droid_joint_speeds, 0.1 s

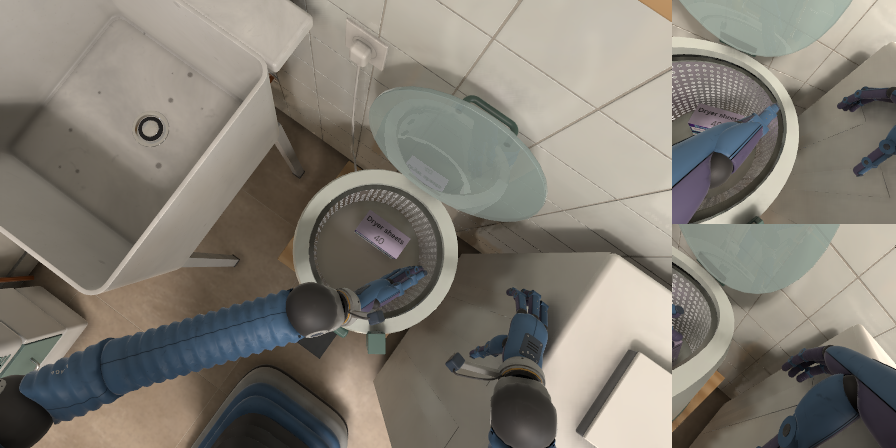R joints 32 20 -40 86 12 -69 39, 794 -122 731, 0 0 -100, 100 0 0, 116, tips 15 -27 139, 23 111 142, 6 111 142, -11 111 137. L joints 25 27 -44 89 55 -46 80, 698 3 723, -9 -91 -41, -80 -18 57, 31, tips 62 -120 84, 27 -161 111, 4 -172 117, -18 -162 112. Torso joints 469. Camera 725 199 1523, 6 5 -100, 59 -81 0

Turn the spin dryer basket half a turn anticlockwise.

[0.00, 0.00, 0.00, 0.00, 0.00, 0.00, 0.00, 0.00, 0.000, 0.000, 0.000, 0.000, 0.000, 0.000, 0.000, 0.000, 0.000, 0.000, 0.000, 0.000, 0.01, -0.16, -0.04, -0.19, -0.07, 0.08, -0.04, 0.73, 0.000, 0.000, 0.000, 0.000, 0.000, 0.000, 0.000, 0.000, 0.000, 0.000, 0.000, 0.000, 0.000]
